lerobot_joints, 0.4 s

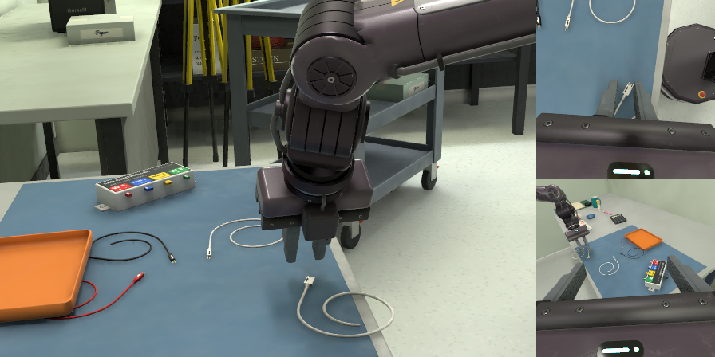R joints -6 52 13 117 -60 23 -132, 463 -179 296, 37 89 -26, 92 -40 -4, 110. L joints 12 66 -28 95 -66 4 -161, 417 302 46, 10 -50 -86, -98 -19 0, 21. Torso joints 787. Camera 428 1053 400, 3 -94 -34, -100 -2 -4
{"right_j1.pos": -5.5, "right_j2.pos": 51.6, "right_j3.pos": 12.8, "right_j4.pos": 116.8, "right_j5.pos": -60.4, "right_j6.pos": 23.3, "right_j7.pos": -132.3, "right_grip.pos": 100, "left_j1.pos": 11.9, "left_j2.pos": 66.3, "left_j3.pos": -28.4, "left_j4.pos": 94.7, "left_j5.pos": -65.7, "left_j6.pos": 4.3, "left_j7.pos": -161.1, "left_grip.pos": 19, "t1.pos": 787.3}

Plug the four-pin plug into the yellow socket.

{"right_j1.pos": -5.5, "right_j2.pos": 51.7, "right_j3.pos": 12.8, "right_j4.pos": 116.8, "right_j5.pos": -60.4, "right_j6.pos": 23.4, "right_j7.pos": -132.4, "right_grip.pos": 100, "left_j1.pos": 12.4, "left_j2.pos": 64.4, "left_j3.pos": -30.0, "left_j4.pos": 92.4, "left_j5.pos": -65.1, "left_j6.pos": 3.0, "left_j7.pos": -162.8, "left_grip.pos": 19, "t1.pos": 787.4}
